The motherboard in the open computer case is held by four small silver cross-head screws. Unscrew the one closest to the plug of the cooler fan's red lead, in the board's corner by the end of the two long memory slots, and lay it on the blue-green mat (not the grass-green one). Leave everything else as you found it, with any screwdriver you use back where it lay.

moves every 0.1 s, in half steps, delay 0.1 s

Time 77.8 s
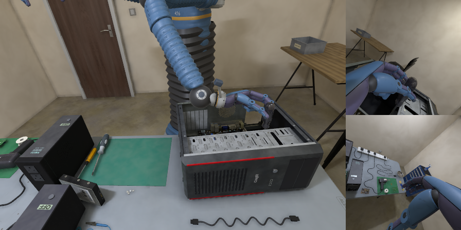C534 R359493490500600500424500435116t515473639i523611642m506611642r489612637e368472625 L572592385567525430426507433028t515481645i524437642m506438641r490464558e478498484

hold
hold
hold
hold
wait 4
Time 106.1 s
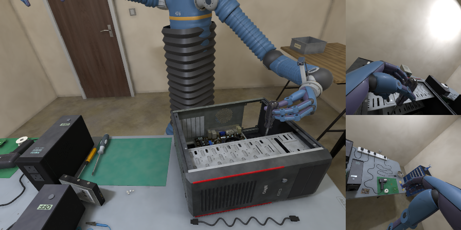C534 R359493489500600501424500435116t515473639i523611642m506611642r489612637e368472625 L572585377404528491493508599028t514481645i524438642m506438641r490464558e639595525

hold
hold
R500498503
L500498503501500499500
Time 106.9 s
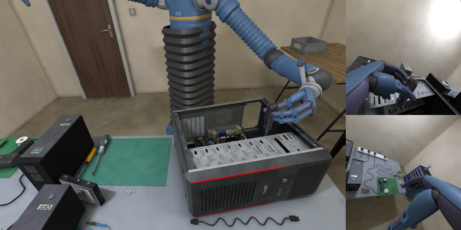C534 R359493489500600500424500435116t515473639i523611642m506611642r489612637e368472625 L571588377405530492493506600028t514481645i524438642m506438641r490464558e640594524

L500508503
L500504503
hold
hold
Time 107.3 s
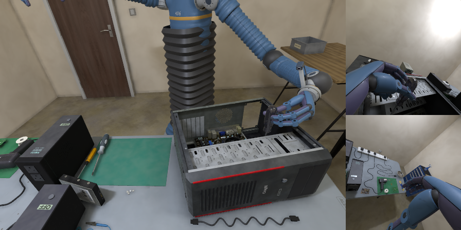C534 R359493489500600500424500435116t515473639i523611642m506611642r489612637e368472625 L571590377405530492493506600028t514481645i524438642m506438641r490464558e639595525

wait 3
L503496503
L503498503
L500500503
L500500503
L500500503
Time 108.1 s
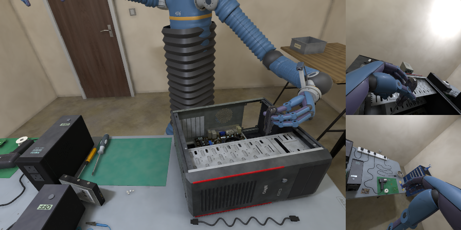C534 R359493489500600500424500435116t515473639i523611642m506611642r489612637e368472625 L572591377405530492493506600028t514481645i524438642m506438641r490464558e638595525

hold
hold
L500500506500488497500
L500502508500476497500
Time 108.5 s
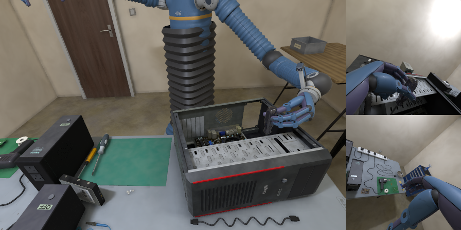C534 R359493489500600500424500435116t515473639i523611642m506611642r489612637e368472625 L572591376405531489490506599028t515481645i524437642m506438641r490464558e639595526

L497504511500470500500
L497504511500468500500
L497502511500468500500
L495502510500468500500e476538530
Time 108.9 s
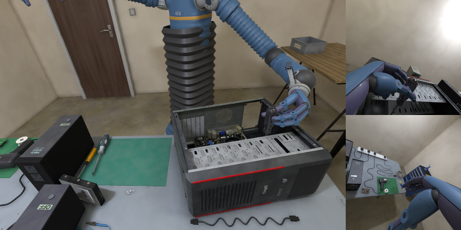C534 R359493490500600500424500435116t515473639i523611642m506611642r489612637e368472625 L571591377411531468468507595028t515481645i524437642m506438641r490464558e646594533

L494502508500466500500e406598534
L491502508500464500500e357624535
L491502508500460500500e336618530
L493500510501458501500e318604523
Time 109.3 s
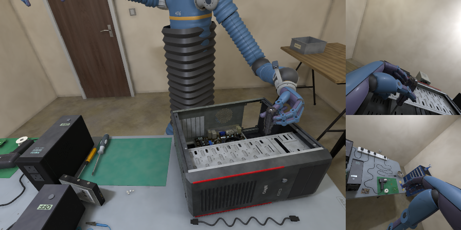C534 R359493489500600500424500435116t515473639i523611642m506611642r489612637e368472625 L571591377422531446445507583028t515481645i524437642m506438641r490464558e621616541

L493502510501452501500e290592519
L491502508500448500500e280572512
L488502508499444501500e293548508
L489504505500442503500e309526504
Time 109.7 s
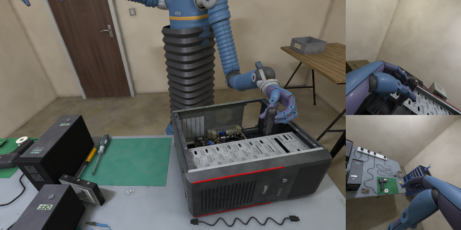C534 R359493489500600500424500435116t515473639i523611642m506611642r489612637e368472625 L571591377446530421419507558028t515481645i524437642m506438641r490464558e580631544

L489502505500440503500e319508497
L487502504500438500500e333494489
L487504504500438500500e358486483
L486504502500436500500e393478474
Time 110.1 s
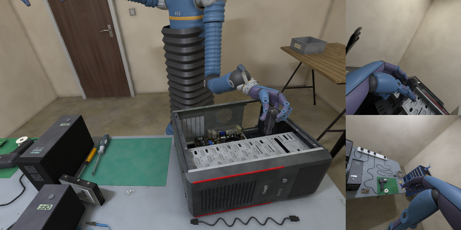C534 R359493490500600500424500435116t515473639i523611642m506611642r489612637e368472625 L571591377484529406402507519028t516481645i524437642m506438641r490464558e547631542

L486504500499436501500e435476463
L489502500499448501500e473480460
L493502501500462500500e498486463
L499500501500478500500t499479500i497512496m500511495
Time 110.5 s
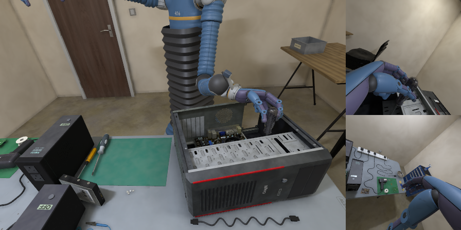C534 R359493489500600500424500435116t515473639i523611642m506611642r489612637e368472625 L570591377519528406402506482028t516481645i524437642m506438641r490464558e540627535

hold
hold
hold
L499492501t499478499i498513495m499512495e514500495
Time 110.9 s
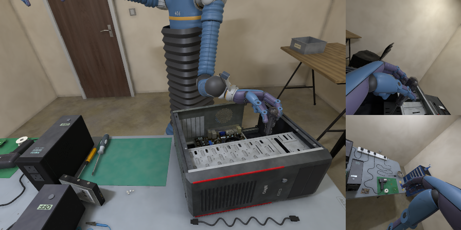C534 R359493490500600500424500435116t515473639i523611642m506611642r489612637e368472625 L570591377523528407403506478028t516481645i523437642m507438641r490464558e540626534

L500486503500502500500e531502492
L506484503500514500500e562508499
L508486503500528500500e603514510
L510490505500542500500e638516521
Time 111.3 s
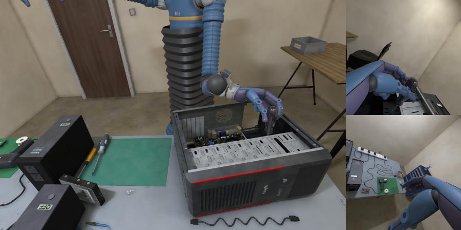C534 R359493489500600501424500435116t515473639i523611642m506611642r489612637e368472625 L571590377514528405401506488028t513481645i523438641m506438641r490464558e553628535

L511492506500554500500e646512530
R500496506 L513494505500560500500e655502533
L513494502500566500500t502479500i499512496e679482527
L514492500500570500500e706458518
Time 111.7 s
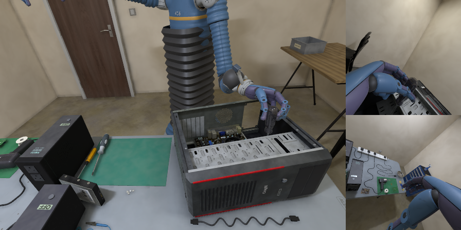C534 R360493490500600500424500435116t515473639i523611642m506611642r489612637e368472625 L570590377474529408405507529028t513481645i523438641m506438641r490464558e587629541

R500498503 L516492499499566501500e711434508
L516492499499560501500e705410496
L514492500500556500500e693388486
L511492500500548500500e665380477
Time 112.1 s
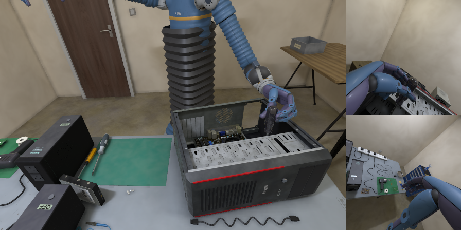C534 R360493489500600500424500435116t515473639i523611642m506611642r489612637e368472625 L571590377437528428426506567028t514481645i524438642m506438641r490464558e629611541

L510490499500540500500e638376469
L509492497500538500500e623366461
L510494496500538500500e613350451
L510494496500534500500e595342444
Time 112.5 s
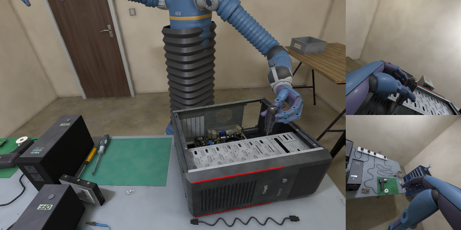C534 R359493489500600500424500435116t515473639i523611642m506611642r489612637e368472625 L572589377419528449448506585028t514481645i524438642m506438641r490464558e656584535

L507494496500532500500
L506494497500530500500
L506494497500528500500
L504496499500528500500e512368431
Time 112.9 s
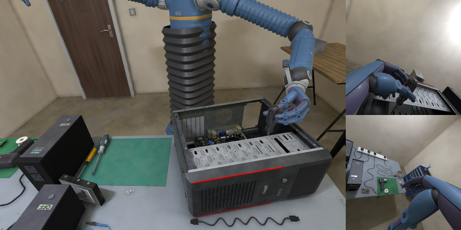C534 R360493489500600500424500435116t515473639i523611642m506611642r489612637e368472625 L573589377410528468468506595028t514481645i524438642m506438641r490464558e668551522

L503496497500530500500
L502496496500532500500e481406430
L500496497500530500500
L501498501500518500500t503479500m500511495
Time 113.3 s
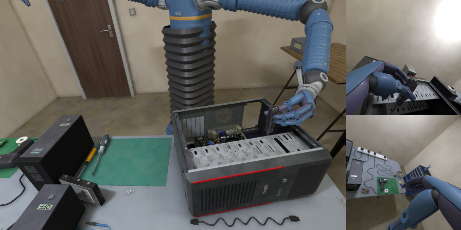C534 R359493489500600500424500435116t515473639i523611642m506611642r489612637e367472626 L572590377405528489490506599028t514481645i524438642m506438641r490464558e666530509

hold
hold
L500492503
hold
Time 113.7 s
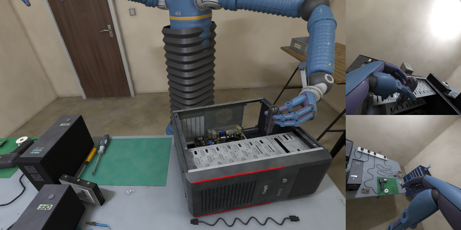C534 R360493490500600500424500435116t515473639i523611642m506611642r489612637e367472626 L573590377404528492493506600028t515481645i524437642m506438641r490464558e666529508

hold
hold
L501492501
hold
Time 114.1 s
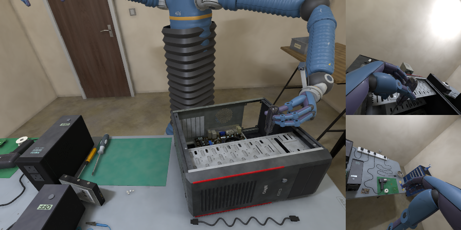C534 R359493489500600500424500435116t515473639i523611642m506611642r489612637e367472626 L573590377404528491493506600028t515481645i524437642m506438641r490464558e666529508

L501494504
hold
hold
L500494506e495510494
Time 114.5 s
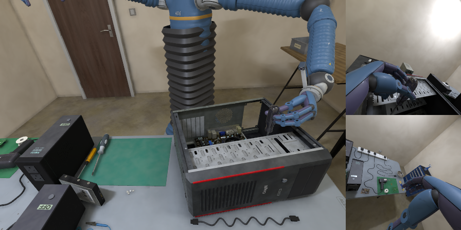C534 R360493489500600500424500435116t515473639i523611642m506611642r489612637e367472626 L573590377404528491493506600028t515481645i524437642m506438641r490464558e666529508

L501496507e497514500
L503498509e497516500
L503500506e494516497
L501500504e493516496
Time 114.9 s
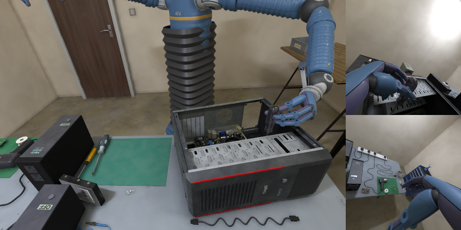C534 R359493489500600500424500435116t515473639i523611642m506611642r489612637e367473626 L573591377404528491493506600028t515481645i524437642m506438641r490464558e666532510

L500500503e493512496
Le492512491
hold
hold
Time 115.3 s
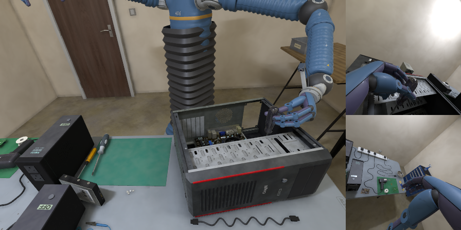C534 R359493489500600500424500435116t515473639i523611642m506611642r489612637e367472626 L573591377404528491493506600028t515481645i524437642m507438641r490464558e666534510

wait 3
L500496506
hold
hold
L498500507501490499500e502528514
L494502508500476497500
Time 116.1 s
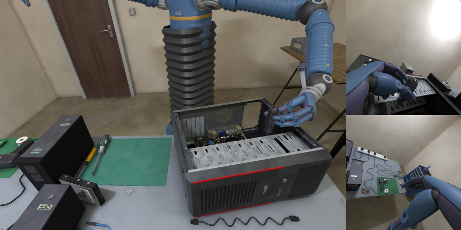C534 R359493489500600500424500435116t515473639i523611642m506611642r489612637e367472626 L573591378405528491492506600028t515481645i524437642m507438641r490464558e667535512

L494500511500462497500
L493502513503452497500
L491502511503446497500e472660576
L490502510503444497500t500479500e446672565
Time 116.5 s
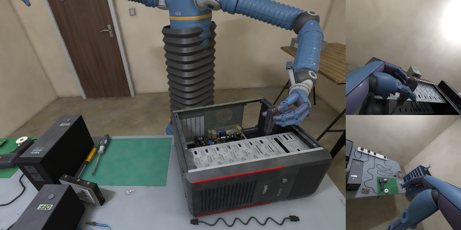C534 R360493490500600500424500435116t515473639i523611642m506611642r489612637e368472625 L572591378412530464464506593028t516481645i524437642m507438641r490464558e666560527

L488502508503444497500e421670553
L487502509503444500500e398666541
L487502509501442501500t499477499i497513495m499512494e379656529
L490504510499438501500t499475499i497514495m499513494e359644517
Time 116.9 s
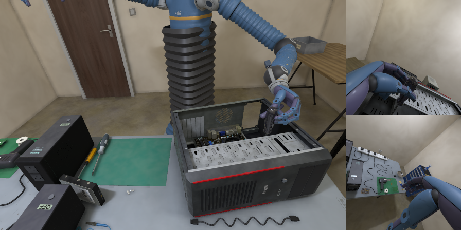C534 R359493489500600500424500435116t515473639i523611642m506611642r489612637e368472625 L571591377433532433430505571028t516481646i524437642m507438641r490464558e648593536

L488504508499434501500t500474499m499514494e343628502
L487504507499432501500i498515495e333608486
L484504504499430501500t500473498i498515494e333584471
L484504504500430500500t499473498e337560458
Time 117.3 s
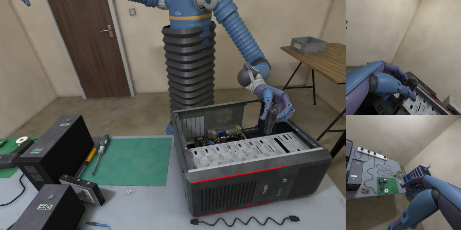C534 R359493490500600500424500435116t515473639i523611642m506611642r489612637e368472625 L571591377471530409405506532027t516480646i523437642m507438641r490464558e616616534

L483504502500430500500e345538448
L484502501499440501500e369518448
L489502500500454500500e402506457
L496502501500472500500t499474499e440500471
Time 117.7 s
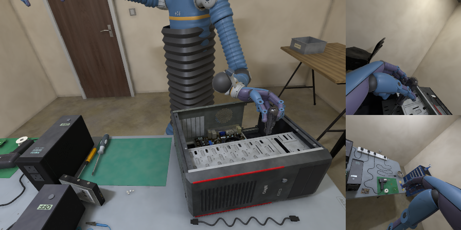C534 R359493489500600500424500435116t515473639i523611642m506611642r489612637e368472625 L570591377514529405401505487027t515480646i523437642m507438641r490464558e590621525

hold
L503502503501496501500
hold
Lt499471497i498516494m499515493
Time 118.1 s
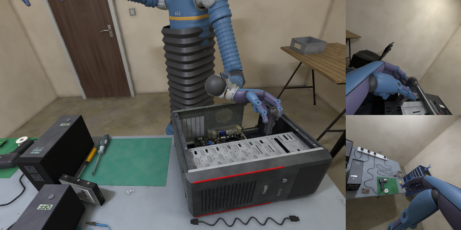C534 R360493490500600500424500435116t515473639i523611642m506611642r489612637e368472625 L570591377522530407402505479027t515480646i523437641m507438641r490464558e587621523

L499498501
L499490501
L503486503500508500500t500472499i498515495m500514494
L507484504500520500500t501476499i498513495m500513494
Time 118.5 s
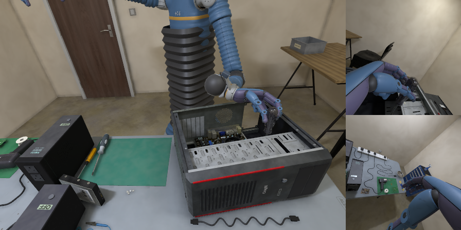C534 R359493489500600501424500435116t515473639i523611642m506611642r489612637e368472625 L570591377521530407402505479028t514481645i524438642m506438641r490464558e587621524

L511488506499540499500t501479500i498512496m500512495e584494534
L514492506497562500500t502481500m499512495e629482549
L518494505500574500500i498511496m499511495e655464554
R501496504 L516494502500578500500t503481500e666442545
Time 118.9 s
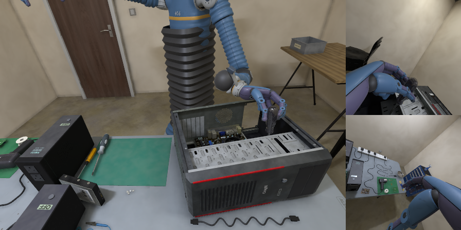C534 R360493489500600500424500435116t515473639i523611642m506611642r489612637e368472625 L571590377489530405401505513028t513481645i523438642m507438642r490464558e611617533

L513492499499574501500t503479500e650432532
R499500501 L513494499499568501500e640416517
L511492498500564500500t502477500i499512496m499512495
L511490498500560500500
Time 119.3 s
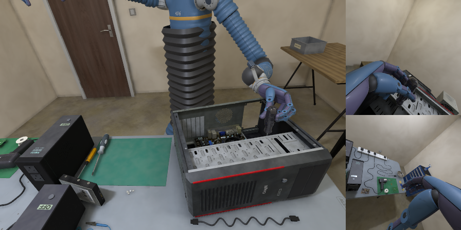C534 R360493489500600500424500435116t515473639i523611642m506611642r489612637e368472625 L571590377444530423420505560028t514481645i523438642m507438641r490464558e642599537

R500496506 L510492496500554500500t502476499i498513495m500513494
L510494496500550500500t503473498i498514494m500514493e599344454
L509494495500548500500t503472498e581334440
L509492495500546500500t503473499i498514495m499514494e559332431
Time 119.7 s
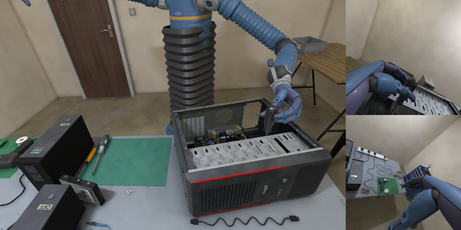C534 R360493489500600500424500435116t515473639i523611642m506611642r489612637e368472625 L571590377419530450449505586028t514481645i524438641m507438641r490464558e664568530

L507492493499544501500t503474499e534340422
L506492492499546501500t503476499i498513495m499513494e508356415
L505496490500558500500t503477499e478380400
L503494489500566500500e452420397
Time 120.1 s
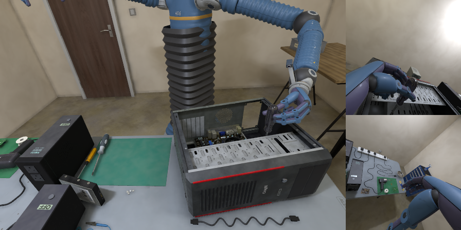C534 R359493489500600500424500435116t515473639i523611642m506611642r489612637e367473626 L572589377406529481482506598028t514481645i524438642m506438641r490464558e667538513

L503496492501560499500t502477499i498512495e441452405
L503496494500548497500m499512495
L502496496500542500500
L500494497499536501500t502478500i498512496
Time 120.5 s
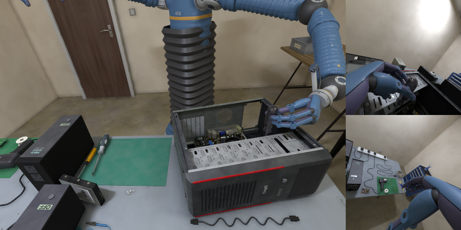C534 R359493489500600500424500435116t515473639i523611642m506611642r489612637e367472626 L572590376407530520523505597028t514481645i523437641m506438641r490464558e655529495

L497492500499524501500
L497494506500512500500t502479500i499512496m500511495
L500494508500508497500
L504490507499508499500t502478500m500512495e470476471
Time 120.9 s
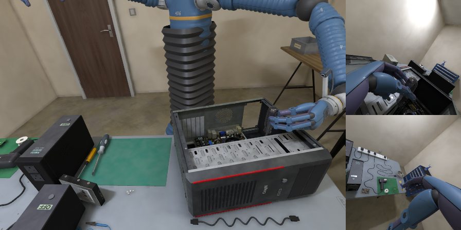C534 R359493489500600500424500435116t515473639i523611642m506611642r489612637e367472626 L572591376411529535538505593028t514481645i523437642m506438641r490464558e647523487

R501496504 L505486506499506499500
L505488509500506500500
L502490511500506500500t502475498i498514495m500513494e492522494
L500490511500508500500t502472498i498515495m500514494e490528495
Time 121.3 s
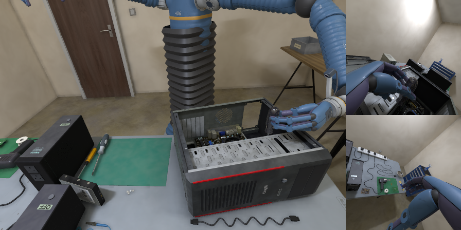C534 R360493489500600500424500435116t515473639i523611642m506611642r489612637e367472626 L573591375413529539542505591027t515480646i524437642m506438641r490464558e643521483

L497492511500508500500e487530493
Lt502474499i498514495
L498494510t502477499i498513495m499513494
Lt502479500i498512496m499512495
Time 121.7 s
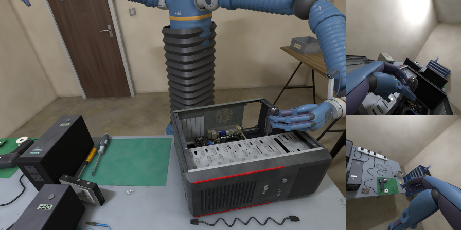C534 R360493489500600500424500435116t515473639i523611642m506611642r489612637e367472626 L572590375414529543546505589027t514480645i524438642m507438641r490464558e642521482

Lt502481500m499511495
Lt502481500i498511496
hold
L504492510t502480500i498512496
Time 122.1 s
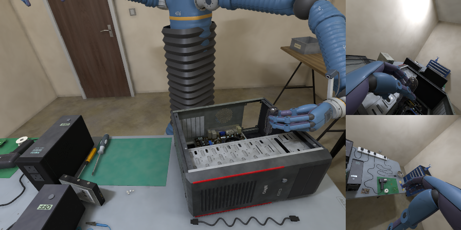C534 R360493489500600500424500435116t515473639i523611642m506611642r489612637e367472626 L572590376414529543546505589028t514481645i524437642m507438641r490464558e642522482

L504490513t502479499
L504490513
hold
hold
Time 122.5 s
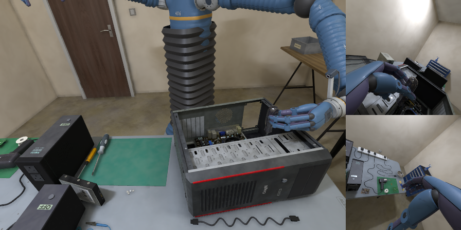C534 R360493489500600500424500435116t515473639i523611642m506611642r489612637e367472626 L572590376414529543546505589028t515481645i523437642m507438641r490464558e642520482

Lt502482501i499511496m499510496
Lt502484500i499510496m499509496
Lt502485500
Lt502483500m500510496
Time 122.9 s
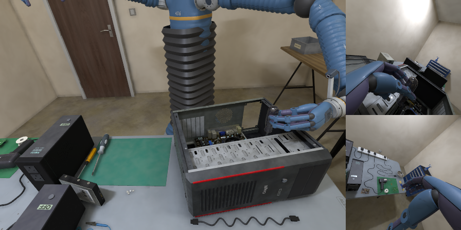C534 R360493489500600500424500435116t515473639i523611642m506611642r489612637e367472626 L573590376414529543546505589029t515482645i524438642m506438641r490464558e642520482

L501494510t502481500
L501496510m500509496
L503498509t501482500
L501498507
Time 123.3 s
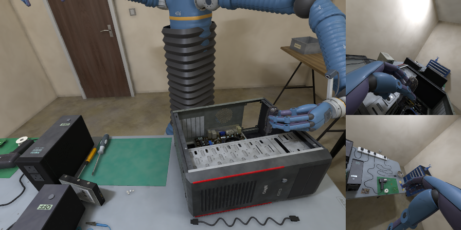C534 R360493489500600500424500435116t515473639i523611642m506611642r489612637e367472626 L573591376415529543546505589029t515482645i524437642m506438641r490464558e642521482

hold
Lt501483501
hold
hold
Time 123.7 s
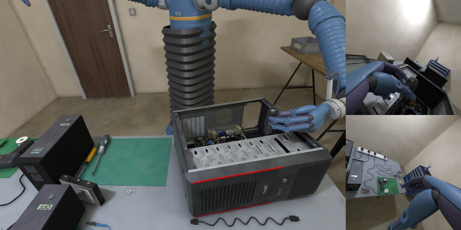C534 R360493489500600500424500435116t515473639i523611642m506611642r489612637e367472626 L572592376414529543546505589028t515482645i524438641m506438641r490464558e642522482

L503492509t501480500i498511496m500510496
Lt501475499i498513495m499512495
L503490509t502473499m499513494
L503484509
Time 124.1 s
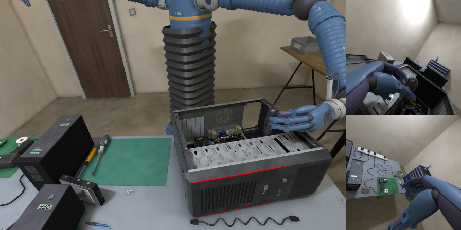C534 R360493489500600500424500435116t515473639i523611642m506611642r489612637e367472626 L572591376414529543546505589028t514481645i524438641m506438641r490464558e642522482

L503482509t502475499
L505486506
L507490507
L507494507
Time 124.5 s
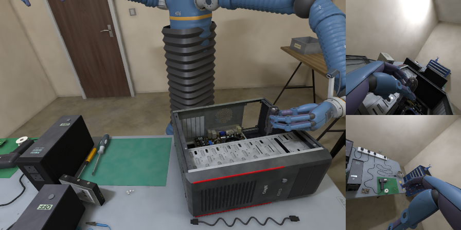C534 R359493489500600500424500435116t515473639i523611642m506611642r489612637e367472626 L573590376414529543546505589028t514481645i524438641m506438641r490464558e642521482

hold
L503496509
L503496509
L503498509t502476499m500512495
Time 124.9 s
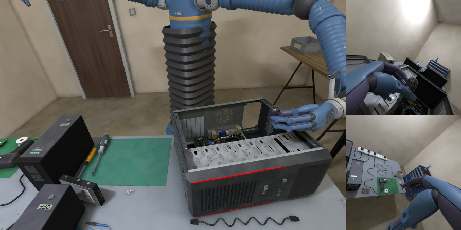C534 R360493489500600500424500435116t515473639i523611642m506611642r489612637e367472626 L573591376414529543546505589028t514481645i524438641m506438641r490464558e642522482

L503498509
hold
R500496503
Lt501477500i498512496
hold
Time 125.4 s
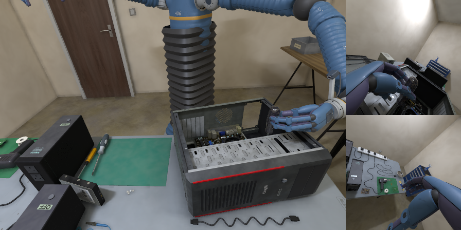C534 R359493489500600500424500435116t515473639i523611642m506611642r489612637e367472626 L573591376414529543546505589028t515481645i524438641m507438641r490464558e642523482

Lt501478499m499511495
Lt501476499i498513495m499512495e505540511
Lt501474498i498514495m499513494e508554514
Le508552517
